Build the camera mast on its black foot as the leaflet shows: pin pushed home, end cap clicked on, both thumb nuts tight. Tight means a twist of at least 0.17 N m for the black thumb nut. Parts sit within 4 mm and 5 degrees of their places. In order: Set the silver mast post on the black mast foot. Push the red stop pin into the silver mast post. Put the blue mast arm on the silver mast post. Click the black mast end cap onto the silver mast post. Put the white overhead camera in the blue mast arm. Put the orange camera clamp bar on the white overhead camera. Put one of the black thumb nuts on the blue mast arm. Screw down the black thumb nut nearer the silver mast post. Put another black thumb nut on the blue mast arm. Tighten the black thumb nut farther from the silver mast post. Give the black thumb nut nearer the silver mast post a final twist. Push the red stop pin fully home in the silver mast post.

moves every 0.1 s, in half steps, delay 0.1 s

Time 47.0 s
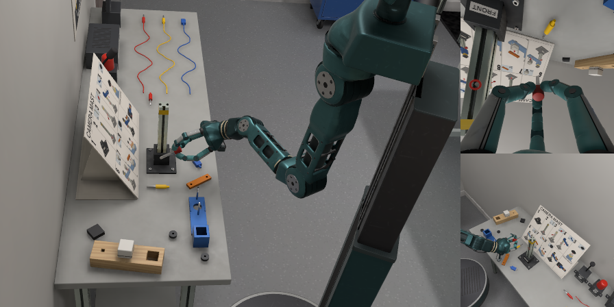C543 R494804577411540476509465407013t500488651i513507652m485509652e579767516

R545502587445526524500i471485478m529484479
R532502576447522522500i471485478m529484479
R519502564449518521500i471485479m529484479
R507502549454516519500i471485479m529484479
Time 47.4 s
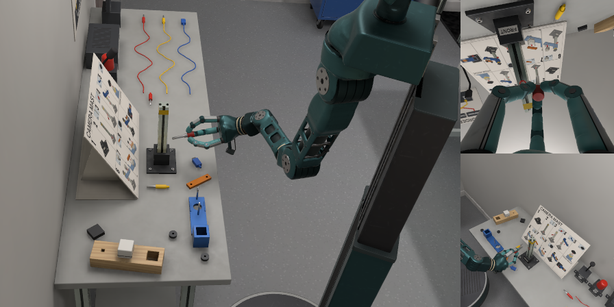C543 R502804594403515482504432427013t500488651i513507652m485509652e577765529

R498502534460514516500i471485479m529484479
R494502521468510513500i471485479m529484479
R491500513477508510500i471485479m529484479
R487500505485504504500i471485479m529484479
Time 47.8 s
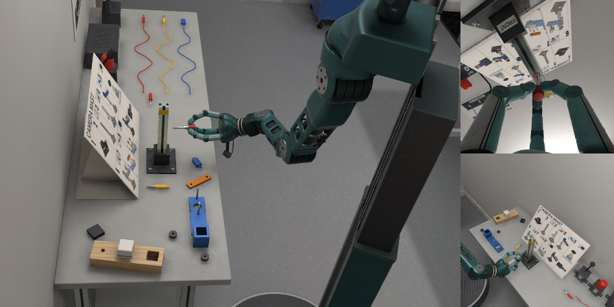C543 R502804601401499488507415447013t500488651i513507652m485509652e575761540

R484500500494502501500i471485479m529484479
R488502499i471486479m529484479
R494500499i471486479m529484479
Ri471486479m529484479
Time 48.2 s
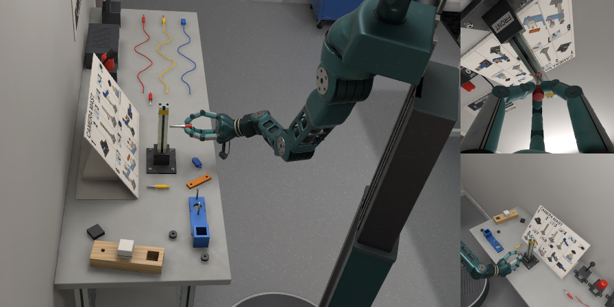C543 R499804602401497490507413451013t500488651i513507652m485509652e574760542

Ri471486479m529484479
Ri471486479m529484479
Ri471486479m529484479
Ri471486479m529484479
Ri471486479m529484479
Ri471486479m529484479
R498500498500502502500i471486479m529484479
R496498496i471486479m529484479
R494500495i471486479m529484479
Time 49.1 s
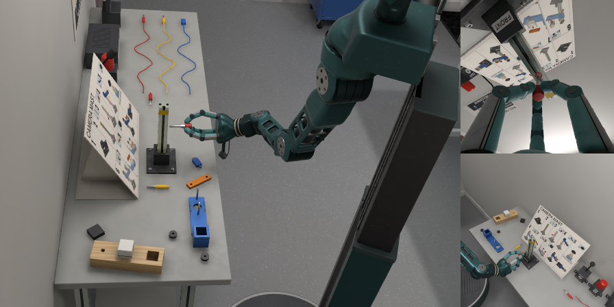C543 R499804602401497491508413451013t500488651i513507652m485509652e574760542

R492500497i471486479m529484479
R488500499t500520488i471486479m529484479
R488500499i471486479m529484479
R488500499i471486479m529484479
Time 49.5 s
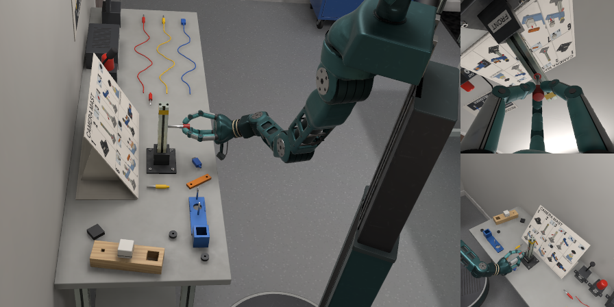C543 R497804601400496491508413451013t500488651i513507652m485509652e573761541

R488500499i471486479m529484479
R488500499i471486479m529484479
R488500499i471486479m529484479
R488500499i471486479m529484479
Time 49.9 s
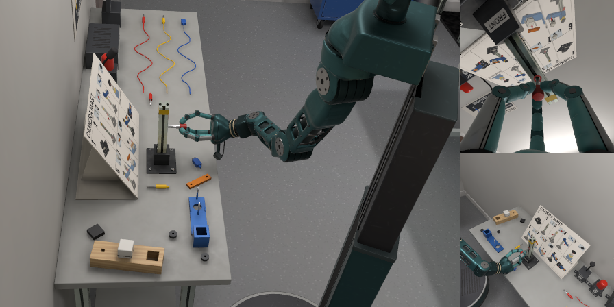C543 R495804601400496491508413451013t500488651i513507652m485509652e572760541

R488500499i471486479m529484479
R488500499i471486479m529484479
R490498499i471486479m529484479
R490498499i471487479m529484479
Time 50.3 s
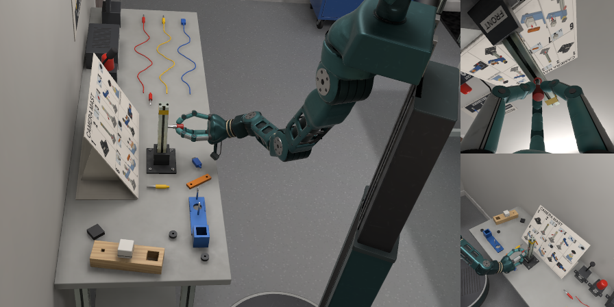C543 R492804600400496491508413451013t500488651i513507652m485509652e571760542

R488500499i471487479m529484479
R488500499i471487479m529484479
R488500499i471487479m529484479
R488500499i471487479m529484479
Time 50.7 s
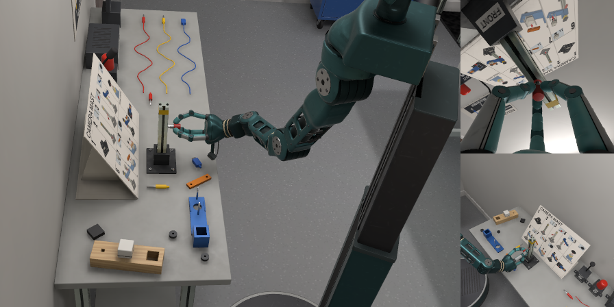C543 R490804600400496491508413451013t500488651i513507652m485509652e570760542

R488500499i471487479m529484479
R488500499i471487479m530484479
R490500499i471487479m530484479
Ri471487479m530484478
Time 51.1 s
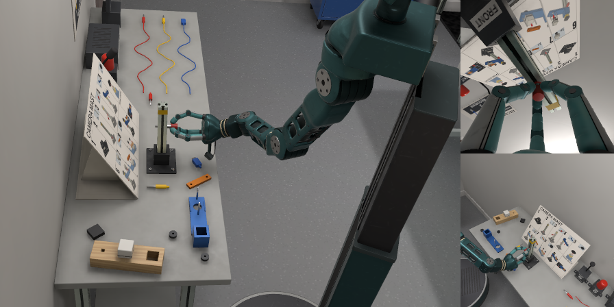C543 R488804600400496491508413451013t500488651i513507652m485509652e569759543

Ri471487479m530484478
Ri471487479m530484478
Ri471487480m530485479
Ri471487480m530485479
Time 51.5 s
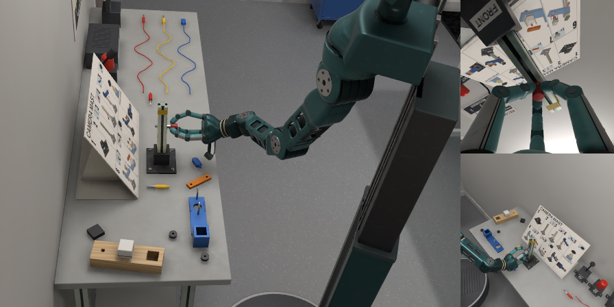C543 R488804600400496491508413451013t500488651i513507652m485509652e569759543

Ri471487480m530485479
Ri471487480m530485479
Ri471487480m530485479
R496500500t500511494i484493491m516492491
R498500500t500499500i499500500m501500500
R500500500i501500500m499500500
Rt500499500i501501500m499501500
Rt500499500i501501500m499501500
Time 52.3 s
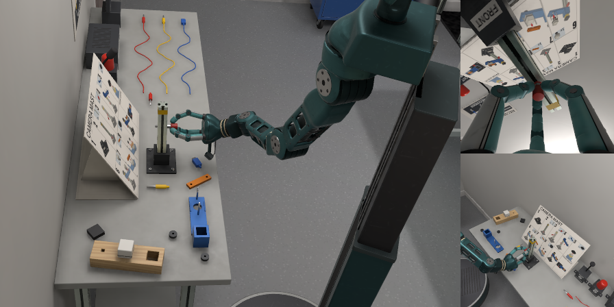C543 R488804600400496491508413451017t500486652i515508652m483510652e569759543

Rt500498500i502501500m498501500
R500500500t500491500i506503500m494503500
Rt500491500
Rm497502500
